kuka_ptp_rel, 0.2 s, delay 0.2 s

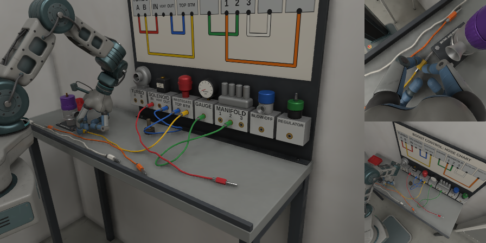R joints -51 46 34 105 -39 59 19, 429 287 12, -42 28 -86, 88 35 -32, 27, tips 0 -26 162, 2 0 152, 0 20 124, -21 0 124. Torso joints 560. Base. Camera 60 -771 431, 57 74 -36, 78 -63 -5

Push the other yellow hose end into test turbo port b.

PTP_REL {A1 -0.32, A2 1.08, A3 -2.75, A4 1.62, A5 -0.40, A6 -0.41, A7 2.71}
GRIP(12.4)
